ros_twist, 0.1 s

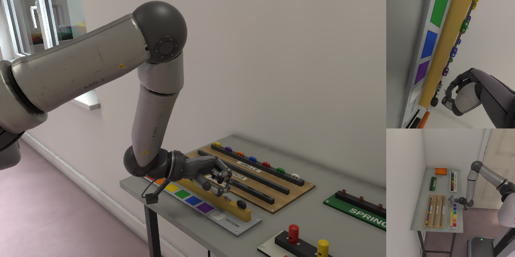R 474 -243 834, 34 -81 -48, 93 34 10, 0, tips 15 33 90, 16 44 91, 5 37 56, -8 35 50. Base. Camera 8 -771 1265, 54 75 -38, 80 -60 -5

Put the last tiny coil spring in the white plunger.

twist: {linear: {x: 0.000, y: 0.000, z: 0.000}, angular: {x: 0.00, y: 0.00, z: 0.00}}
gripper: {position: 0.000}
thumb: {thumb_x: 0.000, thumb_y: 0.000, thumb_z: 0.000}
index: {index_x: 0.000, index_y: 0.000, index_z: 0.000}
middle: {middle_x: 0.000, middle_y: 0.000, middle_z: 0.000}
ring: {ring_x: 0.000, ring_y: 0.000, ring_z: 0.000}
cmd_vel: {linear: {x: 0.000, y: 0.000}, angular: {z: 0.00}}
